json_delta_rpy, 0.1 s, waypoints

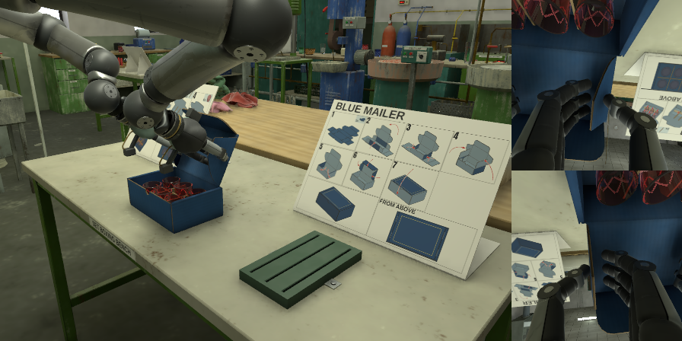R 549 -91 933, 81 6 -59, -6 100 2, 17, tips 0 -18 145, 23 16 146, 0 16 147, -23 16 146. L 548 68 934, 80 -6 -60, 5 100 -3, 18, tips 0 19 145, 23 -16 147, 0 -16 147, -23 -16 146. Base. Camera -26 -822 1220, 65 68 -33, 72 -69 -1

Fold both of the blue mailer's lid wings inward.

{"right": {"position": {"x": -0.4, "y": 1.1, "z": 0.2}, "rotation": {"roll": 0.1, "pitch": 0.3, "yaw": 0.3}, "grip": 0.10, "thumb": {"thumb_x": 0.0, "thumb_y": 3.9, "thumb_z": -1.3}, "index": {"index_x": 0.0, "index_y": 0.1, "index_z": 0.0}, "ring": {"ring_x": 0.0, "ring_y": -0.2, "ring_z": -0.2}}, "left": {"position": {"x": 0.9, "y": 0.0, "z": -0.3}, "rotation": {"roll": -0.2, "pitch": 0.3, "yaw": 0.2}, "grip": 0.13, "thumb": {"thumb_x": 0.0, "thumb_y": -1.9, "thumb_z": -0.5}, "index": {"index_x": 0.0, "index_y": -0.4, "index_z": 0.1}, "middle": {"middle_x": 0.0, "middle_y": -0.2, "middle_z": 0.0}, "ring": {"ring_x": 0.0, "ring_y": -0.3, "ring_z": 0.1}}, "base": {"forward": -0.3, "left": -0.5, "turn_left": 0.0}}
